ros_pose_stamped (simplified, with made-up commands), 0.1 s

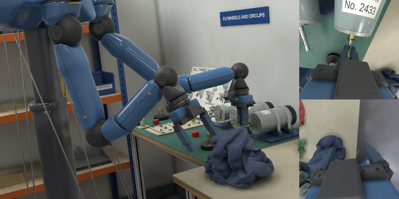R 506 -306 189, 43 -9 -90, -65 -72 -24, 94. L 653 228 98, 1 0 -100, 58 -82 0, 12. Camera 595 -1547 562, -19 97 -18, 98 17 -11
right_pose: {position: {x: 0.5063, y: -0.3060, z: 0.1894}, orientation: {x: -0.901, y: 0.371, z: -0.222, w: 0.040}}
right_gripper: {position: 0.0940}
left_pose: {position: {x: 0.6534, y: 0.2284, z: 0.0976}, orientation: {x: 0.953, y: 0.303, z: 0.003, w: 0.002}}
left_gripper: {position: 0.0118}

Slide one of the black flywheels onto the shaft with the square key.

left_pose: {position: {x: 0.6510, y: 0.2257, z: 0.1149}, orientation: {x: 0.957, y: 0.289, z: 0.034, w: 0.010}}
left_gripper: {position: 0.0498}
